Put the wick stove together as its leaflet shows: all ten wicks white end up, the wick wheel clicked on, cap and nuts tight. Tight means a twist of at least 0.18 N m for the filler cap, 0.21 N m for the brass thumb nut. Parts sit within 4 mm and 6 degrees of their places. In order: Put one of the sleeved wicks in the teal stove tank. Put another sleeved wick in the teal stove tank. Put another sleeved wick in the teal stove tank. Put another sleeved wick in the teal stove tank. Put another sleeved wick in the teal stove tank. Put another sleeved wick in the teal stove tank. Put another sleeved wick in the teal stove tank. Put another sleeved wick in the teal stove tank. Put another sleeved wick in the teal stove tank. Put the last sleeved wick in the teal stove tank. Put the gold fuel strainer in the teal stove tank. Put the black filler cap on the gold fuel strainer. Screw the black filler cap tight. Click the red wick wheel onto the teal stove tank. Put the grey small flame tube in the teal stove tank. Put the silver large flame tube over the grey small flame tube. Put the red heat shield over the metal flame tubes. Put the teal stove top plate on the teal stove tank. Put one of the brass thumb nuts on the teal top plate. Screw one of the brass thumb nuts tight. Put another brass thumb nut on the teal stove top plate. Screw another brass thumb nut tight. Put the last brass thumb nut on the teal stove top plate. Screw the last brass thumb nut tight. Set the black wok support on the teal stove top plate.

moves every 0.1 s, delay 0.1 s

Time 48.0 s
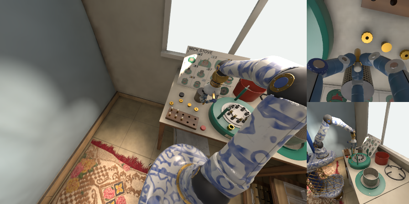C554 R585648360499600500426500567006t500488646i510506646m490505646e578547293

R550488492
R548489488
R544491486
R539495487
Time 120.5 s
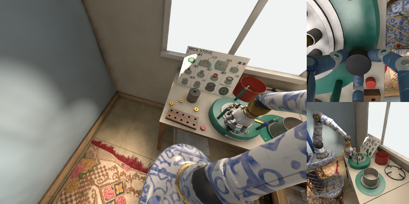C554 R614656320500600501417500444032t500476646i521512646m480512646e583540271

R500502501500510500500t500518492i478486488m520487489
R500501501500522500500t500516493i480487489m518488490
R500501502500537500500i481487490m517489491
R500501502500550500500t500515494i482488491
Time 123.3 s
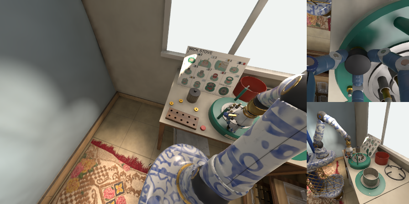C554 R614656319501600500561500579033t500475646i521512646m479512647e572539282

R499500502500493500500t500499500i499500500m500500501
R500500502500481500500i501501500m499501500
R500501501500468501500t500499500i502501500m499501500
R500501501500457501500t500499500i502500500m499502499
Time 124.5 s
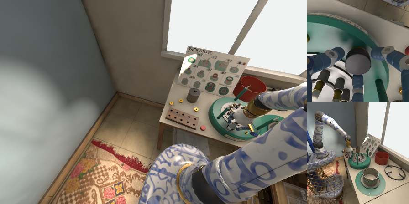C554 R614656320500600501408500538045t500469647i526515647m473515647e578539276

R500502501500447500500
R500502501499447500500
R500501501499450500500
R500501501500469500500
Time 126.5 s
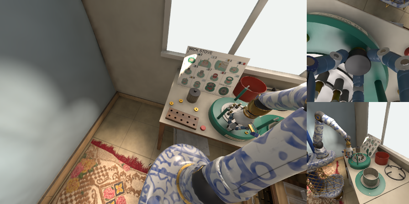C554 R614657319500600500423500564033t500476646i521512646m479513646e577539277

R500501502500554500500
R500500502500554500500
R500500502500553500500
R500500502501554500500
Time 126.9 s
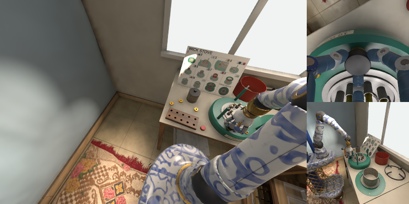C554 R614657319500600500496500600033t500476646i521511646m479513646e574539280

R500500502500554499500
R500500502500550499500i483493492m515488492
R501500502500530500500
R501500501500510500500
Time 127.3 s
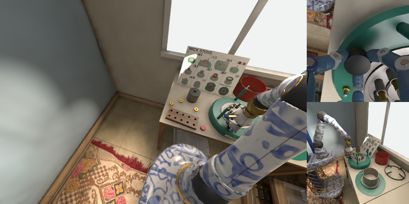C554 R614657320500600500559500580033t500475646i521512646m478512646e572539282

hold
hold
R500500501500497500500t500510496i487494494m512492494
R500500501500493500500t500503499i496498499m504497499
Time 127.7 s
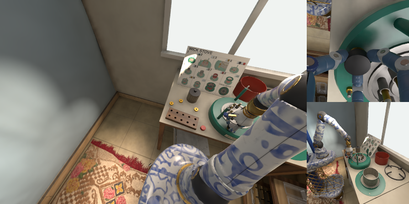C554 R614657320500600500560500580033t500475646i521512646m478512646e572539282

R501500501500482500500t500499500i501500500m500501500
R501500501500469500500t500499500m499501500
R501501501500457500500t500499500i502501500m499501500
R500501501499449500500t500498500i502501500m498501500
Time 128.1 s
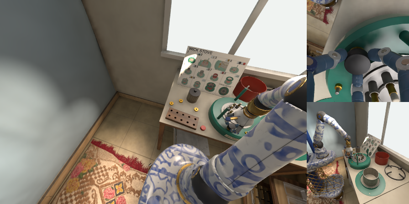C554 R614656320500600501519499598037t500473647i523513647m477513647e574539280

R500501501499446500500t500496500i504502500m497502500
R500502501500446500500i503501499
R500502501500446500500
R500502501499447500500i501501500m499501500
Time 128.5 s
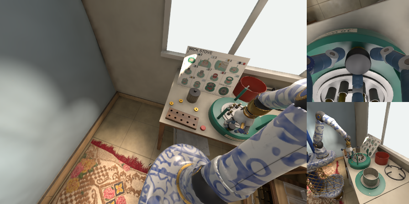C554 R614656320500600501440500580044t500469647i526515646m474515647e576539277

R500502501499446500500
R500501501500446500500
R500501501500446500500
R500502502500446500500
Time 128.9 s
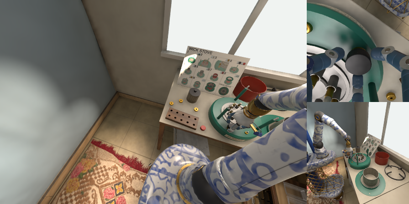C554 R614656319500600501402500519045t500469647i526515647m474515647e579539275

R500502502500446500500
R500502501499450500500
R500502501499470500500
R500501501500491500500
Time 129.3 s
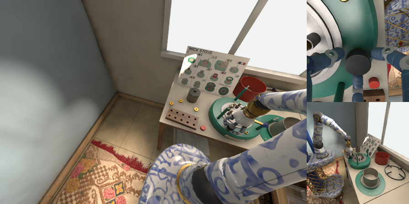C554 R614657319500600500417500444045t500469647i526515647m473515647e583540272

hold
hold
R500502502500502500500t500503500i498498500m503498500
R500502502500504500500t500506500i496497500m505497500
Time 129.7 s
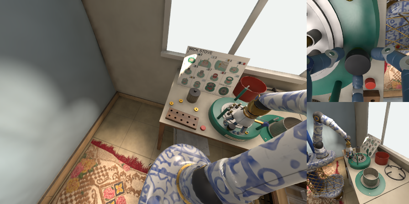C554 R614657319500600500417500444045t500469647i526515647m474515647e583540272

R500501502500504500500i496497500
R500501502500505500500t500506500i495498500m505497500
R500501501500517500500t500506500i495498500m501500500
R500501501500531500500t500504498i495498498m505497498
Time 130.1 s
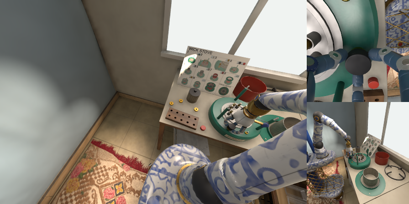C554 R614656320500600501410500457036t500475647i523513647m478513647e582540272

R500502501500542500500t500508496i489494495m511493495
R500502501500550500500t500513494i484491492m518489491
R500501502500553500500i484491492
R500501502500553500500
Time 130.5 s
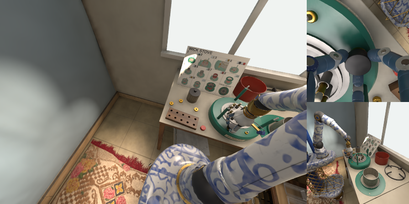C554 R614657319500600500404500528033t500475647i522512646m479513646e579540275

R500501501500554500500m515490492
R500501501500554500500
R500501502500554500500m515489492
R500500502500554500500
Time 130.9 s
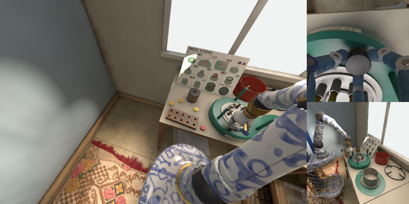C554 R614657319500600500456500590033t500475647i522512646m479512646e576539278

R500500502500554500500
R500500502500553499500
R500500502500553499500
R500500501500550500500
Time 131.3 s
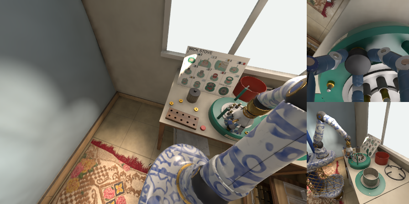C554 R614657320501600500537500593033t500475647i522512646m479512646e573539282

R500500501500531500500
hold
hold
hold
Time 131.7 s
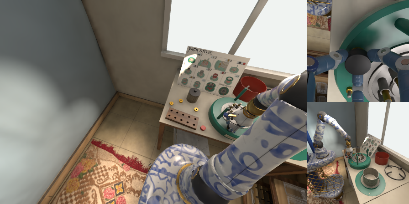C554 R614657319500600499560500580033t500475647i522512646m479512646e572540283

R500500502500500500500
Rt500510496i488494495m512492495
R500500502500498500500t500504499i496498499m504497499
R500500502500494500500t500499500i501500500m499500500
R500500501500482500500t500499500i501501500m499501500
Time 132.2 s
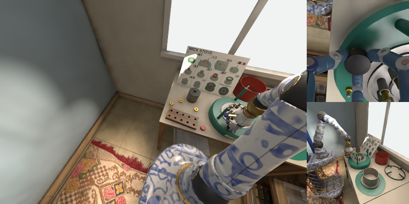C554 R614657320500600500558500581034t500474647i522512647m478512647e572540283

R500501501500469500500t500498499i502501499m499502499
R500501501500457500500t500498499i502501499m499502499
R500502501500449500500t500496500i504502500m497503500
R500502501500446500500t500496500
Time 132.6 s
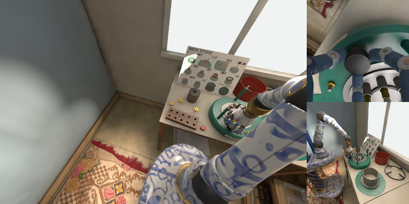C554 R614657320500600500508500600039t500472646i524514646m476513646e573539281

R500501501499446500500t500498500
R500501501499446500500
R500502501500446500500
R500502501500446500500
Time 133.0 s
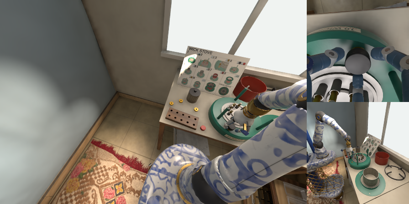C554 R614657320500600500432500573045t500469646i527515646m474515647e576539278

R500502501500446500500
R500502501499446500500
R500502501499447500500
R500501502500447500500
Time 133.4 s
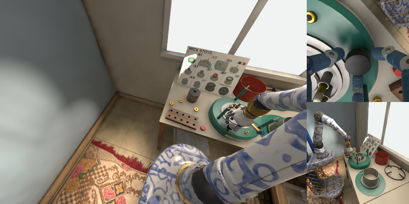C554 R614657319500600500401500488045t500469646i527515646m474515647e581540274

R500501502500450500500
R500502501500469500500
hold
hold
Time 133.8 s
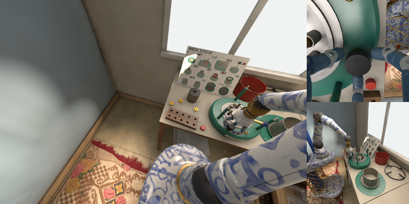C554 R614657319500600501418500443045t500469646i527515646m474515647e583540272

R500501502
Rt500502500i498499500m503498500
R500501502500502500500t500504500i496498500m505497500
R500501501500503500500t500504500
R500501501500503500500t500504500i496498500m505497499
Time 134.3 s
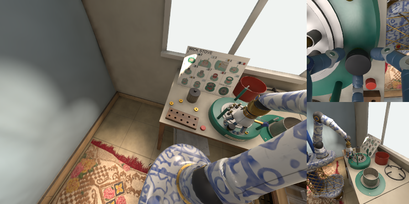C554 R614657320500600501417500445040t500472646i525514646m476514647e583540272

R500502501500505500500t500504500i496498500m501500499
R500502502500517500500t500504500i496498500
R500501502500531500500t500502499i497499499m504497498
R500501501500543500500t500506497i492496496m510493496
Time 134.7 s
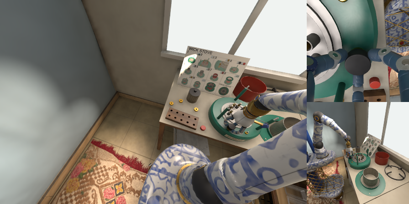C554 R614657320500600501407500462036t500475647i522513647m477514647e581540273

R500502501500551500500t500510495i486493493m516489493
R500502502500554500500t500513495i483491492m518489492
R500501502500554500500m517489492
R500501501500553500500i484493493
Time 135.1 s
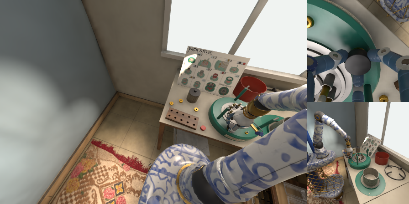C554 R614657320500600501407500538033t500475646i522511646m479513646e578540276

R500501501500553500500i483493493m515489493
R500501501500554500500
R500501502500554500500
R500501502500553500500
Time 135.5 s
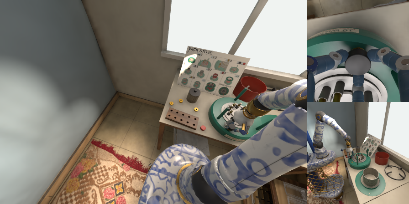C554 R614657319501600500466500594033t500475646i521512646m479513646e575539279

R500501502500553500500
R500501501500553500500
R500501501500550500500
R500500501500531500500
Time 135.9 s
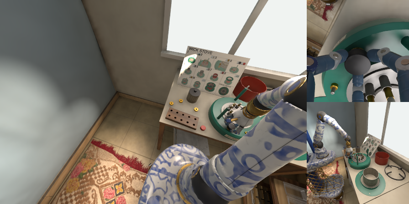C554 R614657319500600500545500589033t500475646i521512646m479513646e572540283

R500500501500510500500
Rt500510496i486495494m514490493
Rt500508497i489496495m511491495
hold
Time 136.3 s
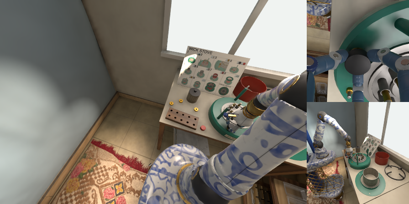C554 R614657319500600500561500579033t500475646i521512646m479512647e572540283

hold
hold
R500500501
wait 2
R500500501500498500500t500504499i494498498m506496498
R500500501500494500500t500499500i499500500m501500500
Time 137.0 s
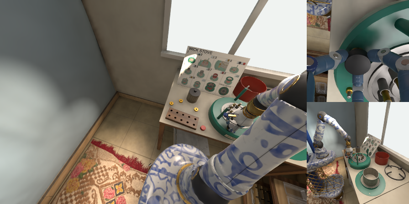C554 R614657319500600500559500581034t500475646i521512646m478512647e572540283

R500500501500482500500i501500500m499501500
R500500501500469500500t500499500i502500500m499501500
R500501500500457500500t500498500i502500500m499501500
R500501501500450500500t500497500i502501500m498502500
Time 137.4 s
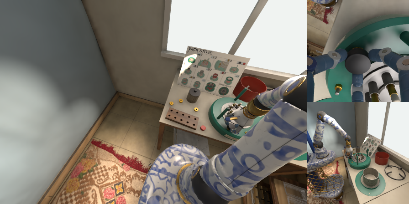C554 R614657319500600500519500598038t500473646i523514647m476513647e573539281

R500501501499446500500i503501500m497502500
R500502501499446500500
R500502501500446500500t500499500i502501500
R500501501500446500500t500499500m499501499
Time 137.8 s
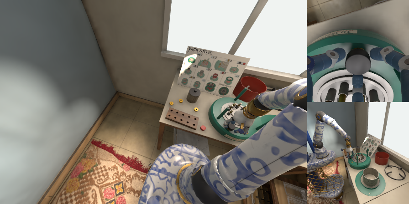C554 R614657319500600501440500580044t500470647i526515647m473515647e576539278

R500501501499446500500t500499500i501501500
R500502502499447500500
R500502502500447500500
R500502501500446500500
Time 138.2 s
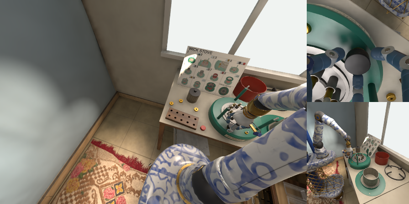C554 R614657319500600500402500519045t500469647i527515647m473516646e579540275

R500502501500446500500
R501502501500450500500
R501501501500469500500
R500501502
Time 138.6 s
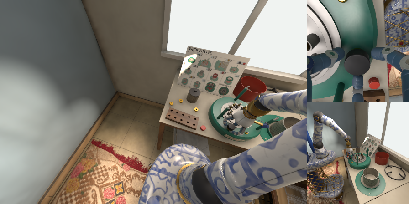C554 R614657319500600501417500444046t500469647i527515647m473516646e583540272

hold
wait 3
R500502502
hold
hold
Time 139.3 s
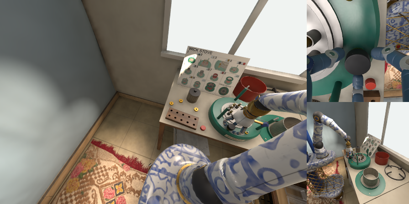C554 R614657319500600501418500443046t500469647i527515647m473516646e583540272

R500502501499502500500t500503500i497498500m502499500
R500502501499503500500t500505500i495497500m504498500
R500502502500503500500
R500501501500505500500t500505500i495497500m504498500
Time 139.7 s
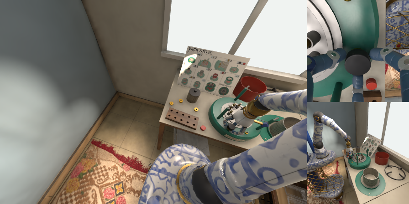C554 R614657319500600500416500446038t500473647i523513647m476514646e583540272

R500501501500517500500t500505500i495497500m504498500
R500502501500530500500t500500499i499500500m504497500
R499502502500539500500t500507497i491495496m508494497
R500502502500543500500t500514493i482490490m517489491
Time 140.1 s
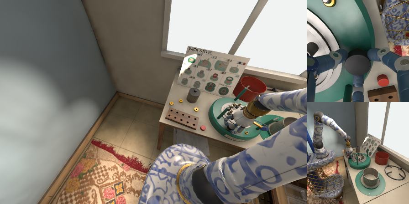C554 R614657319500600500401500484035t500474646i522512647m478513647e581540274

R500501501500544500500t500521491i474486485m523486486
R500501501500544500500i475487486
R500501501500544500500
R500500502500544500500t500518492
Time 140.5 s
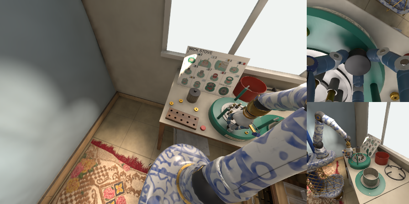C554 R614657319500600501414500550032t500476646i521511646m479513646e578540276

R500500502500544500500
R500501502500543499500
R500500501500535500500
R500500501500526500500
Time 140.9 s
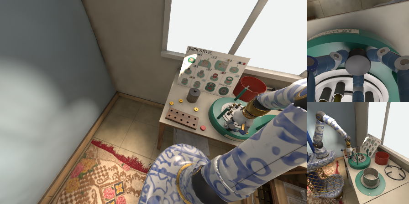C554 R614657319500600500459500591032t500476646i521511646m479513646e576539279

R500500502500523500500
R500500501500523500500
R500500501500522500500
R500500501500522500500i475489486m521485487
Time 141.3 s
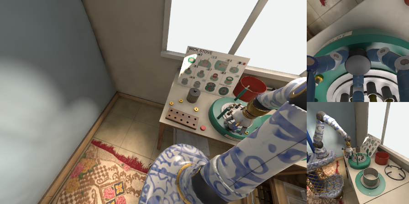C554 R614658319500600500489500599032t500476646i521511646m479513646e575540280

R500500501500522500500
R500500502500522499500
R500500501500522499500
R500500501500522500500
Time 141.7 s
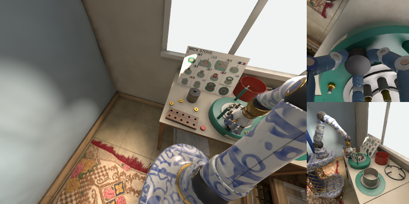C554 R614658319501600500528500596032t500476646i521511646m479513646e573539282

R500500501500522500500
R500500501500523500500
R500500502500523500500i473491486
R500500502500522500500i472493486m518482488
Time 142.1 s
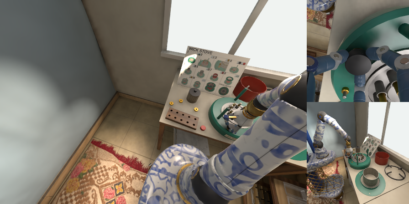C554 R614658319500600500555500584032t500476646i523508646m481515645e572540283

R500502501500499500500
Ri471497487m516478488
hold
hold
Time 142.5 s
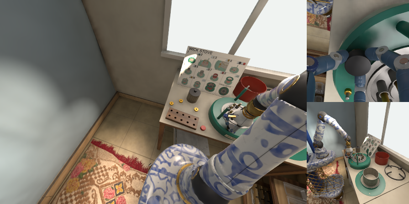C554 R614658319500600500557500582032t500476646i522508646m480515646e572540283

Ri472497487m518478487
hold
R501500500500503500500
R501499500500506500500i471498487m517477487
R501499500500506500500
hold
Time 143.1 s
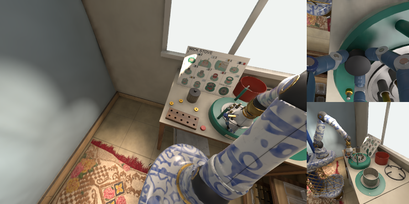C554 R614658319500600500561500580032t500476646i522508646m480516646e572540283

Ri470499486m516475487
hold
Rt501517493i472496487m517479488
R501499500t500508497i487499496m507489496
R501498500t500499500i500499500m501500500
Rt500499500i501500500m499500500
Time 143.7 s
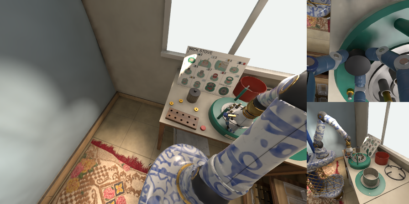C554 R614657319500600500562500578033t500476646i522508646m480516646e572540283

Rt500498500i501502500m498500500
R501495501t500498499i500502499m498500499
R501490501t500496499i501503499m496501499
R506483500t500497500i502502499m497501500
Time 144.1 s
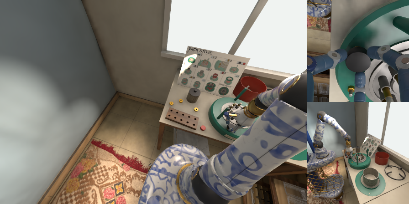C554 R614654319500600500563500578039t500472646i525510646m478517646e571539282

R513477498i503503500
R513467498t500499501i502503501m498499501
R507457500500501500500i501503500
R500453501500502501500t500499500m498498500
